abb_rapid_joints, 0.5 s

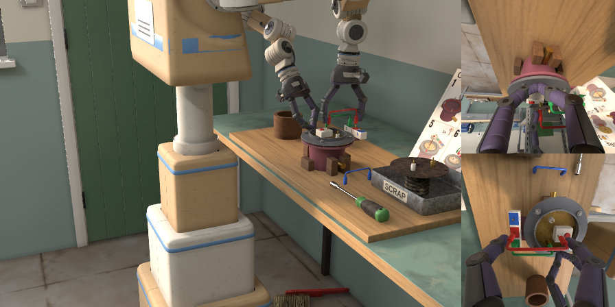R joints 95 6 -115 82 -67 12 -14, 390 -121 156, -7 0 -100, -100 -1 7, 94, tips 0 -58 146, 0 53 147. L joints 66 11 -97 99 -43 -29 -4, 327 -61 122, 17 -55 -82, 96 29 1, 0, tips 0 6 144, 0 -4 145. Torso joints 632. Base. Camera -442 -1405 591, 34 88 -34, 93 -37 -1
T_ROB_R: MoveAbsJ [94.8,5.9,-115.1,81.6,-67.4,11.7,-14.5], vmax, fine, tool0;
T_ROB_R: g_MoveTo 94.3;
T_ROB_R: Set_thumb [0.0,-57.8,146.5];
T_ROB_R: Set_index [0.0,53.1,146.7];
T_ROB_L: MoveAbsJ [66.1,10.6,-97.5,98.8,-42.6,-29.0,-4.2], vmax, fine, tool0;
T_ROB_L: g_MoveTo 0.0;
T_ROB_L: Set_thumb [0.0,5.6,144.0];
T_ROB_L: Set_index [0.0,-4.1,145.0];
Set_torso [631.5];
Set_base [0.0,0.0,0.0];

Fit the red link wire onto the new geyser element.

T_ROB_R: MoveAbsJ [93.4,6.0,-115.1,81.0,-66.4,10.8,-14.0], vmax, fine, tool0;
T_ROB_R: g_MoveTo 79.4;
T_ROB_R: Set_thumb [0.0,-49.7,147.3];
T_ROB_R: Set_index [0.0,41.9,147.3];
T_ROB_L: MoveAbsJ [65.7,10.3,-97.8,97.8,-42.1,-28.9,-4.7], vmax, fine, tool0;
T_ROB_L: g_MoveTo 0.2;
T_ROB_L: Set_thumb [0.0,-15.7,131.2];
T_ROB_L: Set_index [0.0,29.6,122.3];
